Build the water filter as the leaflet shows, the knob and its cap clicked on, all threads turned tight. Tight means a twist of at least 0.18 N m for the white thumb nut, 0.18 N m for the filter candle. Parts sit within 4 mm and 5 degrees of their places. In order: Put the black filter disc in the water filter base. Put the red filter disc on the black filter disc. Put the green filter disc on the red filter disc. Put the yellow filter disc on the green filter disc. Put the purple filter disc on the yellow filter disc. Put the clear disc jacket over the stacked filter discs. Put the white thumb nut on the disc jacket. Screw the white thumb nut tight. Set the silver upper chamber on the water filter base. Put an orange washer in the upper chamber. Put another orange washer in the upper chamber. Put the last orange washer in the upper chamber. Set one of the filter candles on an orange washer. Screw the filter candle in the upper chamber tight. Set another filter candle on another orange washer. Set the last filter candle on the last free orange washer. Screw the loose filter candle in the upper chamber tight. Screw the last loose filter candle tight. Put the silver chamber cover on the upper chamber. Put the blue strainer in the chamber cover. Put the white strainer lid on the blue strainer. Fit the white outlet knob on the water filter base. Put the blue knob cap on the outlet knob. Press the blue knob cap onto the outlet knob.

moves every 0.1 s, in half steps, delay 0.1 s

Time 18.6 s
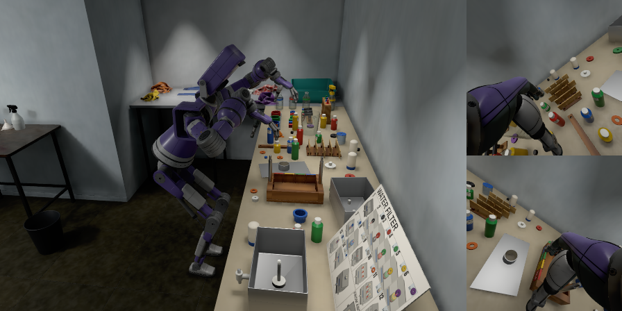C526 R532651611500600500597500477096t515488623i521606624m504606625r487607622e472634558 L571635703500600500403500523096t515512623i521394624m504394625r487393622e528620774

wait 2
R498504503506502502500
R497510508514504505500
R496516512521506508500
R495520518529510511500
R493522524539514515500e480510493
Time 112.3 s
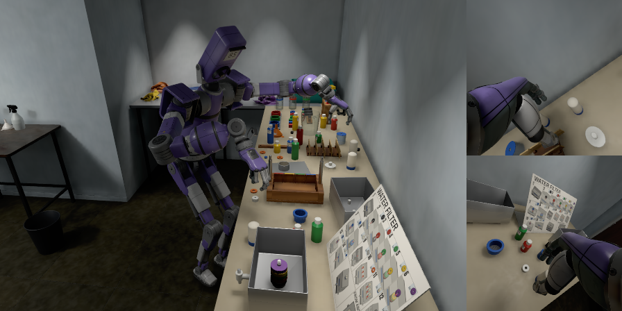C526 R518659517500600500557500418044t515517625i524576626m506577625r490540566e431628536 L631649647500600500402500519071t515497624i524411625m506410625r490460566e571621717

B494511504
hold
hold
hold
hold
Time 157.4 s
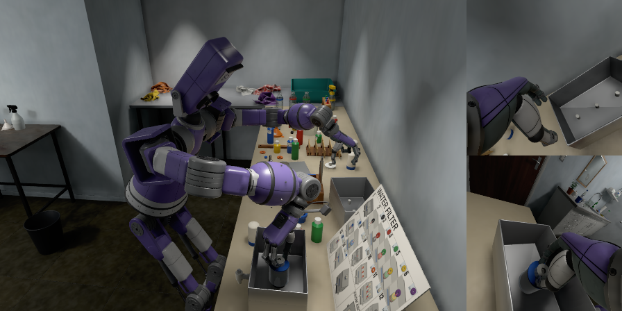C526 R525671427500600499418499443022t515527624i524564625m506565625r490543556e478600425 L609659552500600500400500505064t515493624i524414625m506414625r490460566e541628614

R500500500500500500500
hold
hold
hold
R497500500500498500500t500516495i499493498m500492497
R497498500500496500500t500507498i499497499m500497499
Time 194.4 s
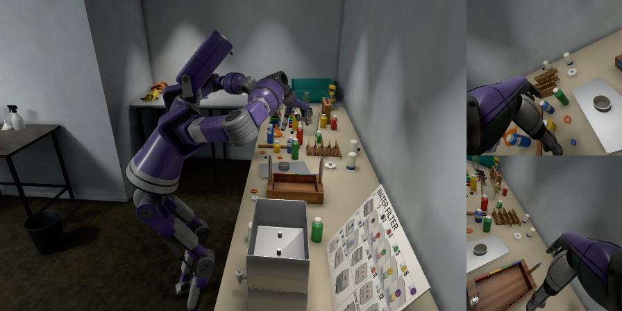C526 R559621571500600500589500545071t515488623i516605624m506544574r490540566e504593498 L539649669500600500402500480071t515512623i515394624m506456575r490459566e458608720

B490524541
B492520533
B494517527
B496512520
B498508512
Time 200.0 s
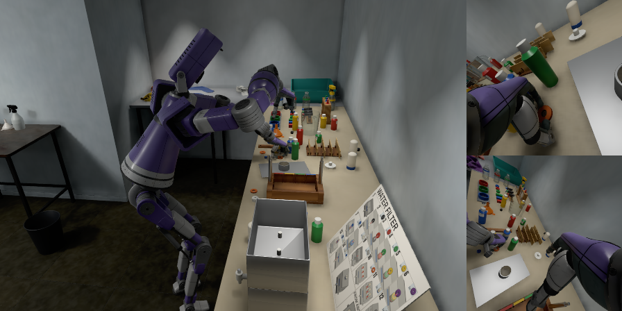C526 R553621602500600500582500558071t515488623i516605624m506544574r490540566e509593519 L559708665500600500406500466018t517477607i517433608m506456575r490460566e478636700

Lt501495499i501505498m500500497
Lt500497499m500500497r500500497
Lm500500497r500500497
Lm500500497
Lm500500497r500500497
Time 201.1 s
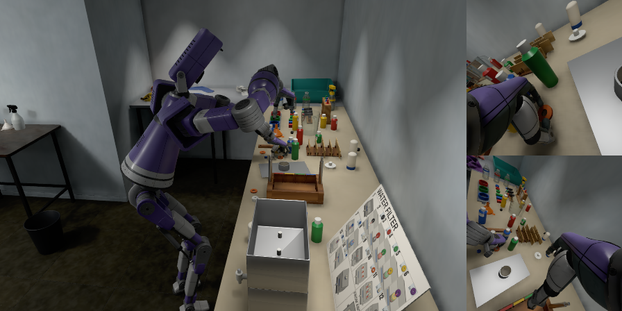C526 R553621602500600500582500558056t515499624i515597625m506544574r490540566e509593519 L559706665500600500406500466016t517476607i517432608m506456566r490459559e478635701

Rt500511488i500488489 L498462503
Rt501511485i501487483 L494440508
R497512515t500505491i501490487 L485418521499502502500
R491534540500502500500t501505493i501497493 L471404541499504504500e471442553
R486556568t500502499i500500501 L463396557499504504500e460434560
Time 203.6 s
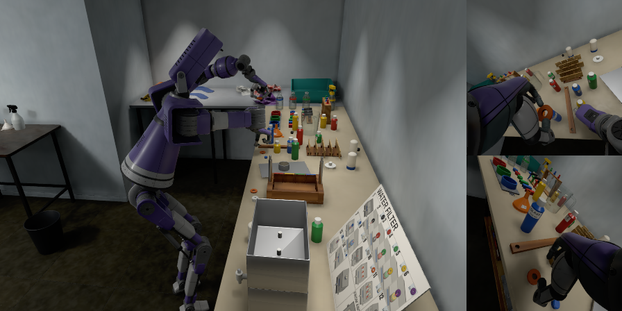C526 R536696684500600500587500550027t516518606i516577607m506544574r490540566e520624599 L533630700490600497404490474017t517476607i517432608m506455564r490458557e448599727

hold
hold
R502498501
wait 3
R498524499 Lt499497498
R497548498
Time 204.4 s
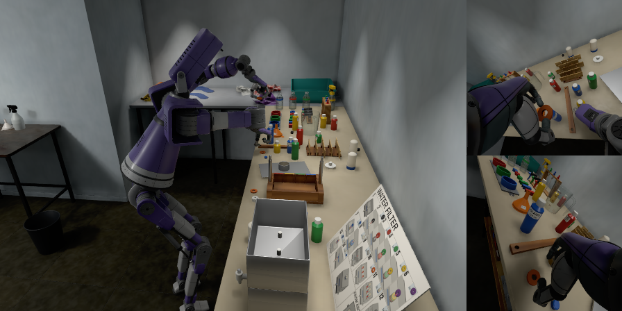C526 R537696684500600500587500550027t516518606i516577607m506544574r490540566e520625599 L533630700490600497404490474017t517476607i517432608m506455564r490458557e448599727

R497556498
R500548497e491522509
R500528497e495510507
hold
R500500500
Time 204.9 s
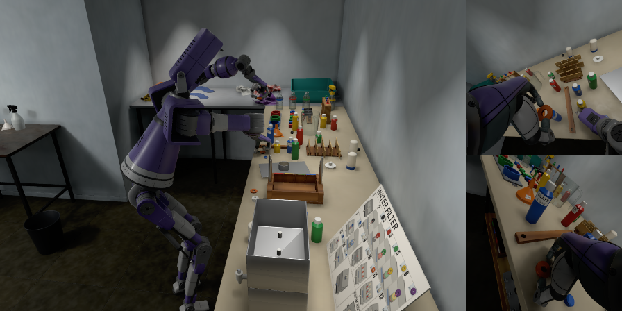C526 R536707683500600500587500550027t516518606i516577607m506544574r490540566e519630600 L533630700490600497404490474017t517475607i517432608m506455564r490458557e448599727

hold
hold
R500502500
hold
R500504500
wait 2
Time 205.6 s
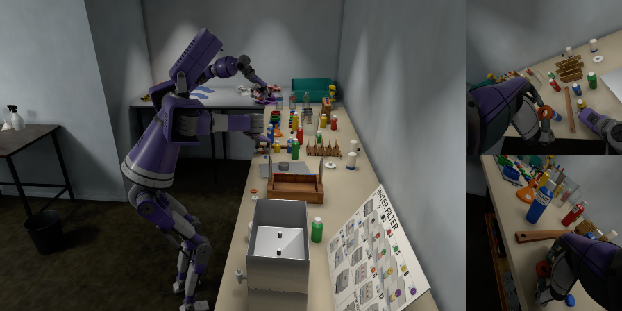C526 R536708683500600500587500550027t516518606i516577607m506544574r490540566e518631600 L533630700490600497404490474017t517475607i517432608m506455564r490458557e448599727

hold
Rt501505500i501495500
hold
hold
Rt500502500i500495500
Ri500495500
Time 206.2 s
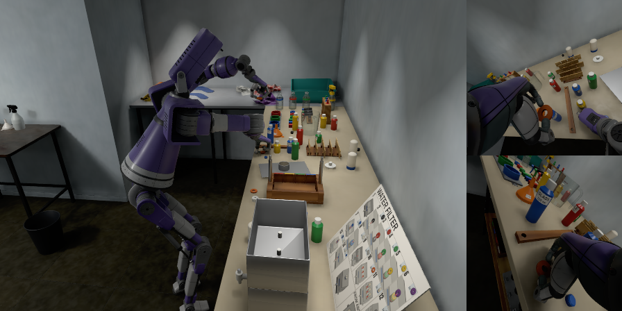C526 R536708683500600500587500550020t517522606i517571607m506544574r490540566e518631600 L533630700490600497404490474017t517475607i517432608m506455564r490458557e448599727

Rt500501500i500495500
Rt500503500i500495500
Rt500499500i500499500
R500502500t500502499i500498499m500500499r500500499
Rt500503498i500497498m501500497r500500497
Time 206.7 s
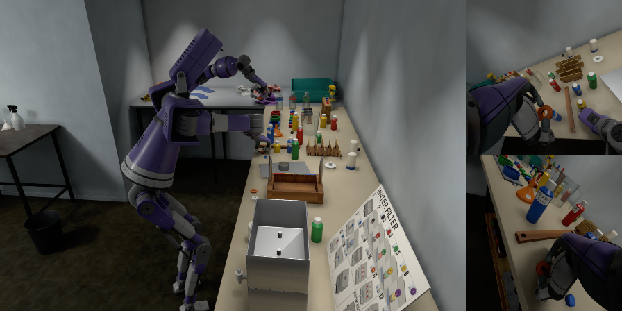C526 R536708683500600500587500550018t517523606i517567608m506543574r490540566e518631600 L533630700490600497404490474017t517475607i517432608m506455564r490458557e448599727

Rt500504499
R500502500i501496499m500500497r500500497
Ri501495499m500500497r500500497
Rm500500497
Rm500500497r500500497
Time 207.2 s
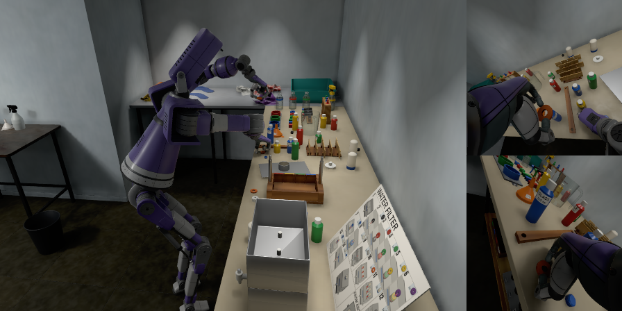C526 R536708683500600500587500550016t517524607i517568608m506544569r490540561e518631600 L533630700490600498404490474017t517475607i517432608m506455564r490458557e448599727

R500504500
Rm500500497r500501498 Lt498498499
hold
hold
R500496500m500501498r500501499 L494500498500518500500
R500486500 L486500495500536500500
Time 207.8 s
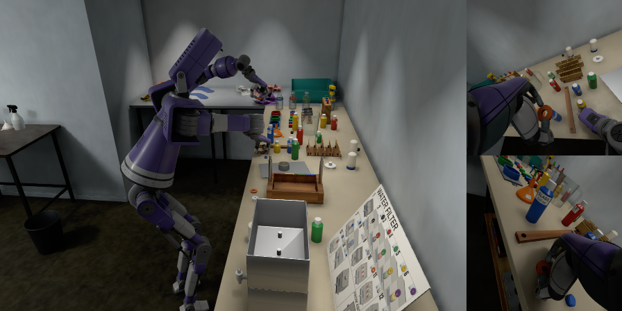C526 R536708683500600500587500550016t517524607i517568608m506544566r490541558e518631600 L533630700490600498403490476017t516475607i517432608m506455564r490458557e448600727

R500478500 L479500492499550502500
R501470498 L475500490499560502500
R503454492498498499500 L474500489500566500500
R504438481 L475498490500566500500
R511426449499494502500e531442441 L474500492500564500500e492506504
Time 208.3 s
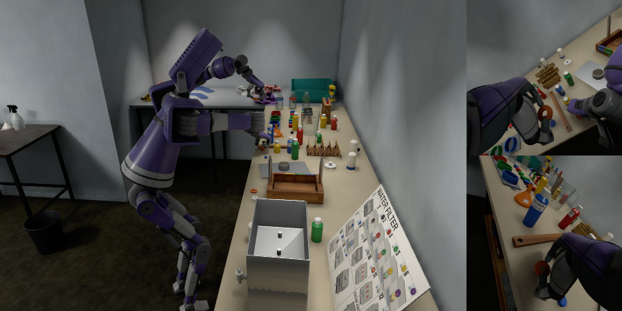C526 R536699682500600500586500551016t517524607i517567608m506545564r490542558e521625597 L527630698490599503404490527017t516475607i517432608m506455564r490458557e443604730

R517420419498490503500e536434410 L472500491499566502500e496504502
R520418402498488503500e531434392 L474498489499564502500
R519418399497488505500e520440387 L478498490500558500500
R519420399497488505500e509442389 L482500495500546500500
R522416398497488505500 L486500495500536500500
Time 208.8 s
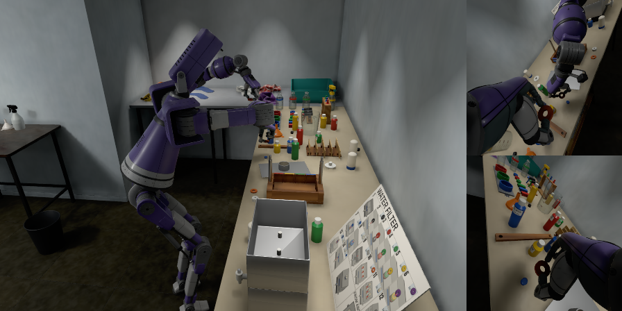C526 R541677659498600498581503558016t517524607i517567608m506545564r490542558e528608569 L520630696493599508434490574016t516475607i517433608m506455564r490458557e444605730

R521418400497488505500 L492500497500518500500
R522416398495488504500
R521418397495486504500 L500500500500500503500t501497498
R521416397498486503500e463466399 Le504496498
R522416398498488503500e457468404
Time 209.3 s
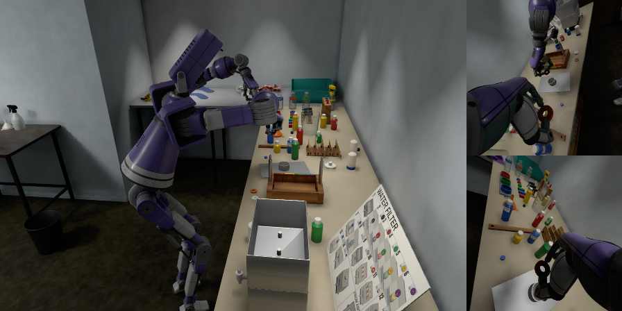C526 R547655632496600495574506567016t517524607i517567608m506545564r490542558e522598540 L519630695493599508443489582016t516475607i517433608m506455564r490458557e445605729

R520420402497488505500
R520424404495488504500
R520422409496490502500 L500498500501500498500
R516438425498492503500 L500500500
R512456445498494503500
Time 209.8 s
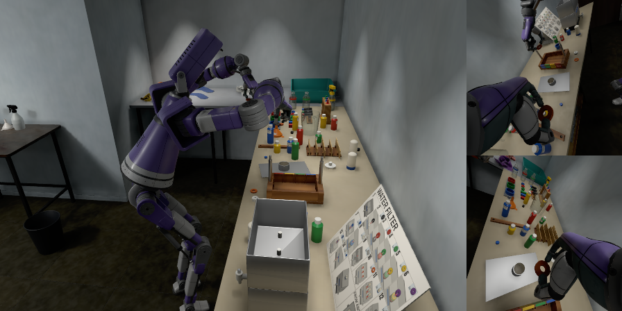C526 R552634607495600493566509574016t517524607i517567608m506545564r490542558e512595522 L519630695494599509443489581016t517475607i517432608m506455564r490458557e445605730

R508478471
hold
hold
hold
R500500500
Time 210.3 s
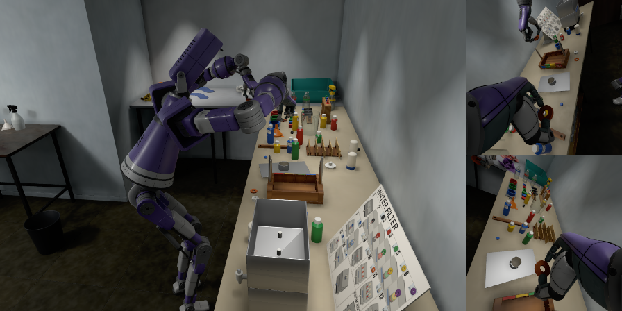C526 R553630602493599492565511575016t517524607i517567608m506545564r490542558e511595520 L519630695494599509443489581016t517475607i517432608m506455564r490458557e445605730

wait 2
B500498499
R500500500500498500500 B499495497
B498492495
B498489494
B498486492
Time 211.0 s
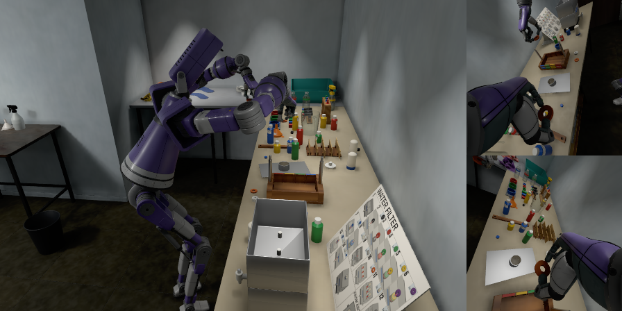C526 R553630598493599491565511575016t517524607i517567608m506545564r490542558e510595516 L520630692494599509444489582016t517475607i517432608m506455564r490458557e447605726

Rt501503499 B497484491
B496482489
B496479488
B496477486
Rt500502499i500496499 B495474485
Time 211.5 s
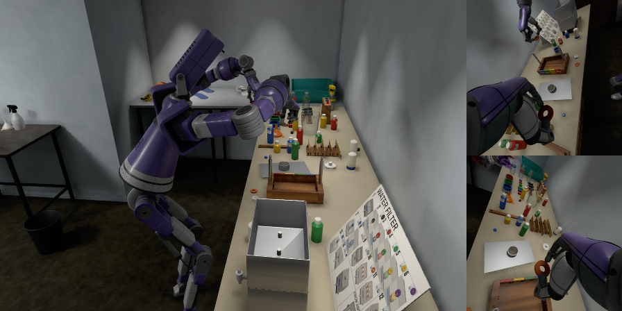C526 R554630583493599492568511573016t517525607i517567608m506545564r490542558e508595502 L525630678494599509447489584016t517475607i517432608m506455564r490458557e454605714

Rt500501499i500497499m500500501r500500501 B495472484
Rm500500502r500500502 B495471483
Rm500499503 B494469482
R500500500 B494468481
B493466480
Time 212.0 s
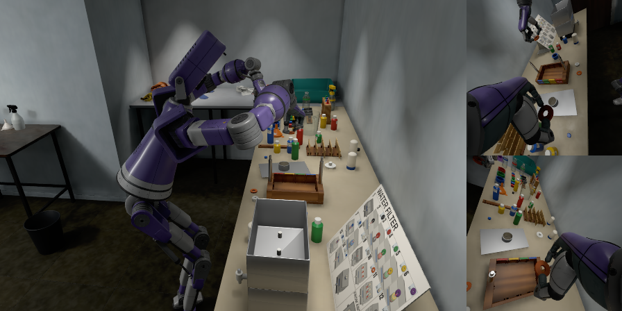C526 R555630558493599492572511568016t517524607i517567608m506544567r490542559e503595480 L532630655495599509453489587016t517475607i517432608m506455564r490458557e463605695

B493465479
B493463478
B493462478
B492461478
B492460477
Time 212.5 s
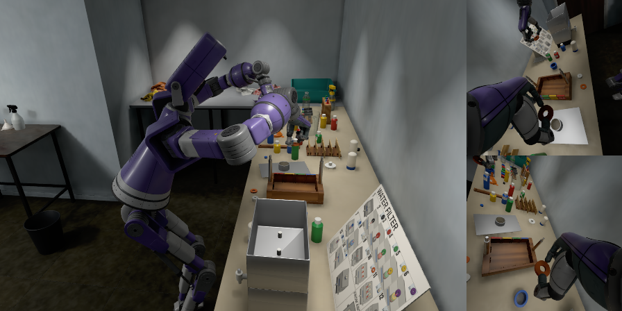C526 R554630528492599493578511562016t517524607i517567608m506544567r490542559e496595453 L538630626495599510460489591016t517475607i517432608m506455564r490458557e473605671

B492460476
L500500497 B493461477
B492460476
B492459476
B492460476
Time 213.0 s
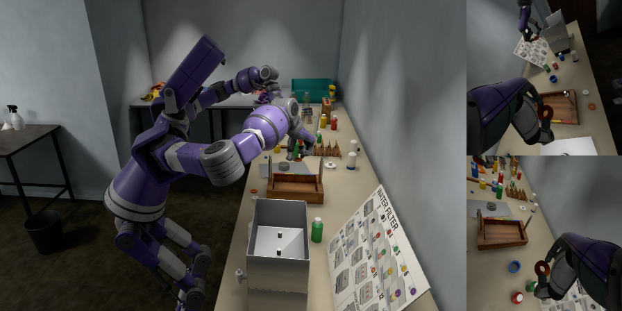C526 R549630494491599494583511555016t517524607i517567608m506544567r490542559e485595425 L543630594496599510468489594016t517475607i517432608m506455564r490458557e482605644

B492461477
B492462477
B493463478
B494464479
B494465480
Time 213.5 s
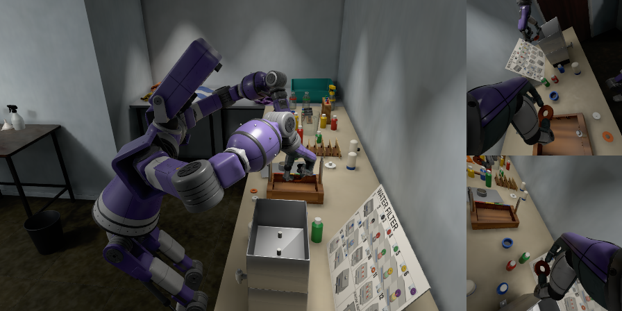C526 R542630462491599494587511548016t517524607i517567608m506544567r490542559e472595399 L544630562497599511476489597016t517475607i517432608m506455564r490458557e487605618

B493466480
B493467481
B494469482
B495471483
B495473484
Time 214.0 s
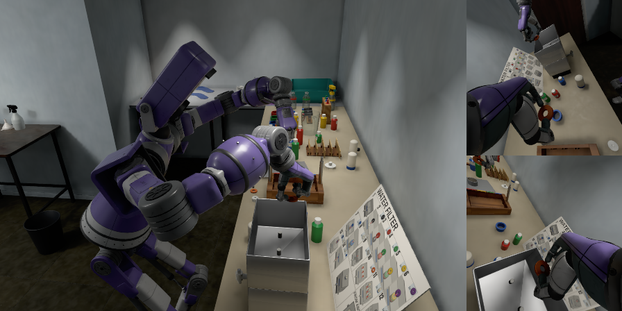C526 R533630436491599495590511541016t517524607i517567608m506544567r490542559e460595378 L543630535498599511483489598016t517475607i517432608m506455564r490458557e491605596

B495475486
B496478487
B497480488
B497482489
B497485491
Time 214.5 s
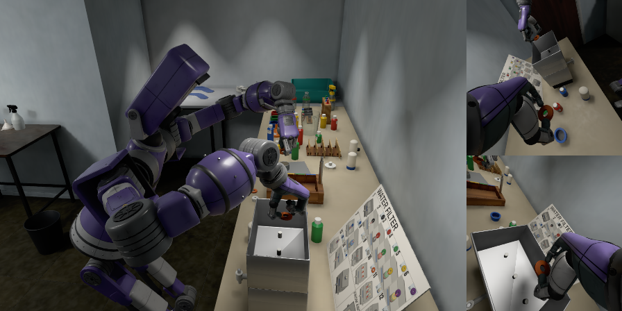C526 R527630418490599496592511537016t517524607i517567608m506544567r490542559e450595365 L541630516499599511488489599016t517475607i517432608m506455564r490458557e492605580

B497488493
B498490494
B499492496
B500495497
hold
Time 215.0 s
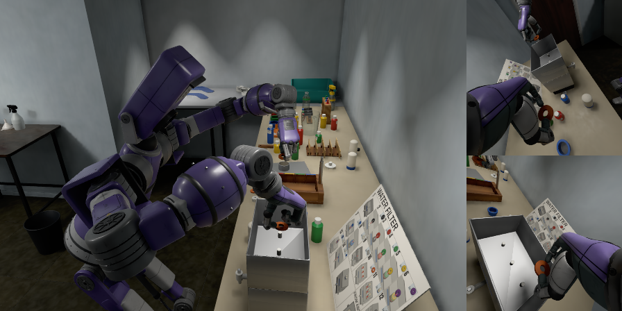C526 R523630409490599496593511534016t517524607i517567608m506544567r490542559e446595359 L540630508499599511490489599016t517475607i517432608m506455564r490458557e492605574

hold
hold
R495500479500512500500 L495500469
R489500453500526500500 L488500433
R485500438500536500500t499501499m500500501r500499501 L480502403
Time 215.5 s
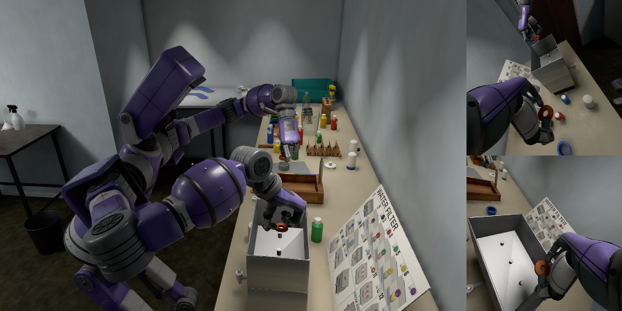C526 R523630407490599496595511529016t517524607i517567608m506544567r490542559e444596358 L539630503499599511491489599016t517475607i517432608m506455564r490458557e495605571

R484500435500538500500 L479502390503500500500e536484442
R486500446500532500500 L478502385
R490500462500522500500 L478500382
R496500478500512500500 L477502379
L479500380500500500500e530482409
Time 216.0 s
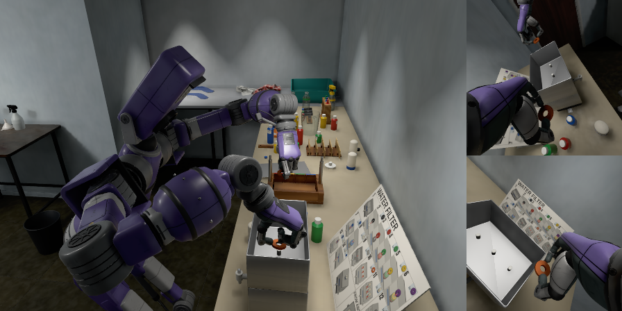C526 R519630393489599500599511502016t517524607i517567608m506544568r490541560e437598355 L534631473499599513491487599016t517475607i517432608m506455564r490458557e505602551

L478500382e524482407
R499500502500500500500 L476502381e518480401
L478506382501500498500
R500498500 L478506385
L481538401
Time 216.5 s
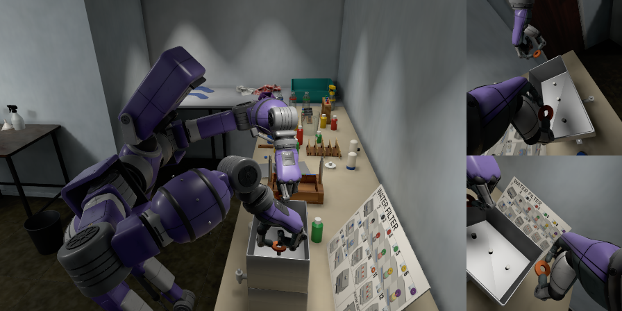C526 R519630393490599500599510501016t517524607i517567608m506544568r490541560e437598355 L528631441499599514491486599016t517475607i517432608m506455564r490458557e509598524

L487572428
L493594461e505542472
L498602486e506548495
L500584500e505542506
L500562503e504532505
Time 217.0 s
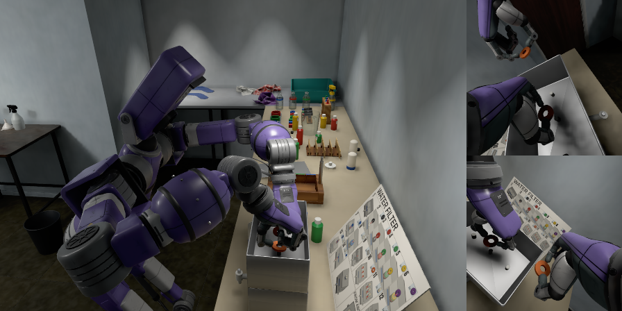C526 R519630392490599500599510501016t517524607i517567608m506544568r490541560e437598355 L525652427499599514491486599016t517475607i517432608m506455564r490458557e510608517

L500534503
hold
Rm500500499 L502500501500500500500
Ri501496498r500501499
hold
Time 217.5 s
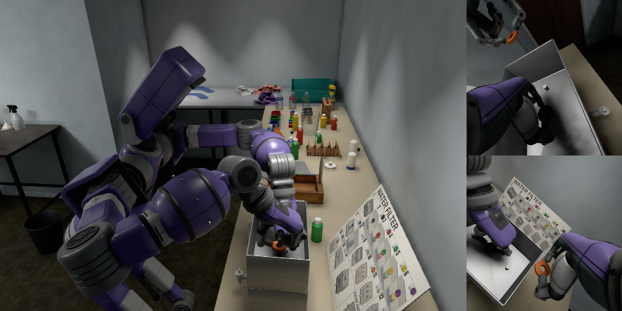C526 R519630392490599500599510501016t517524607i517567608m506544567r490541560e437598355 L525658428499599514491486599016t517475607i517432608m506455564r490458557e510610517

hold
hold
R498502499 L500500497
Rm500501499
Rt499502499r500500499 L500500500
hold
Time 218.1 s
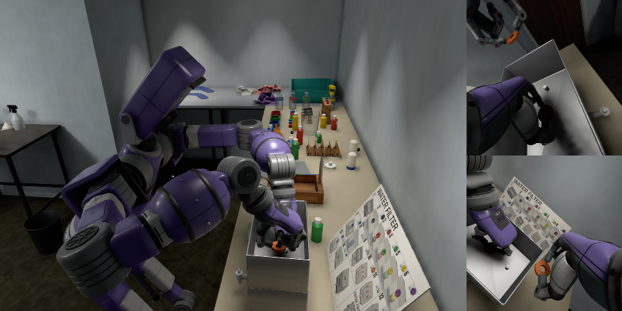C526 R519630392490599500599510501016t517524607i517567608m506544567r490542559e437598355 L525658427499599514491486599016t517475607i517432608m506455564r490458557e510610517

Rt500502499m500500499
L500502500
L500506497
Rr500500499 L500508497
Rm500500499 L501510498
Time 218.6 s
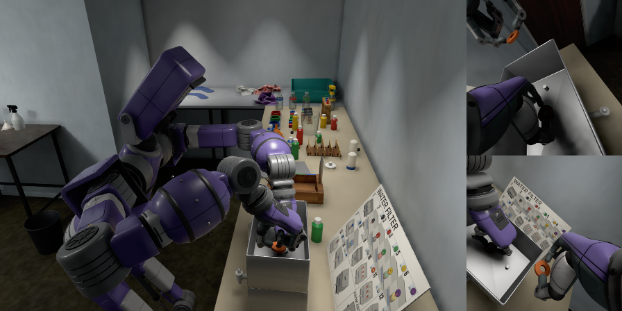C526 R519630392490599500599510501016t517524607i517567608m506544566r490542558e437598355 L525659427499599514491486599016t517475607i517432608m506455564r490458557e510611517

Rt500503498 L501510498
L501510498
L498508499
L498506499i500504499
L500506500
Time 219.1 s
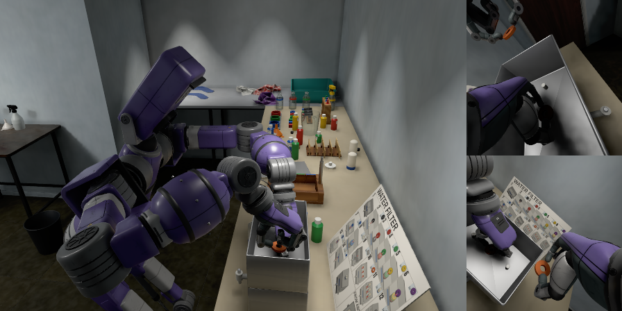C526 R519630392490599500599510501016t517525607i517568608m506544565r490542558e437598355 L525661427499599514491486599016t517475607i517432608m506455564r490458557e510612516

L500506500
L500508500
L500510500
L500512500
L500498500
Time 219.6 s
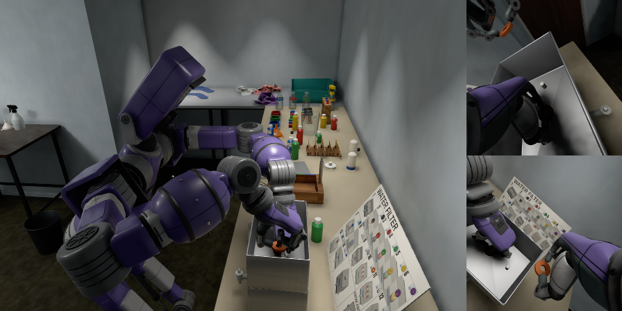C526 R519630392490599500599510501016t517525607i517568608m506544565r490542558e437598355 L526663427499599514491486599016t517475606i517432609m506455564r490458557e510614517

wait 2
L500500500
hold
Li501505498
hold
L498504499
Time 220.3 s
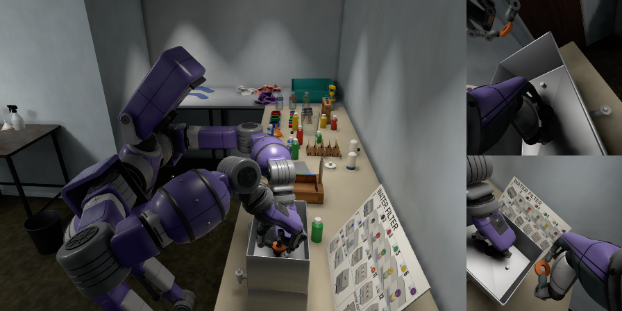C526 R519630392490599500599510501016t517525607i517568608m506544565r490542558e437598355 L526663427499599514491486599016t517475606i517432609m506455564r490458557e510613517

L498510499
L500512500
L501512498
L501510498
L498510499
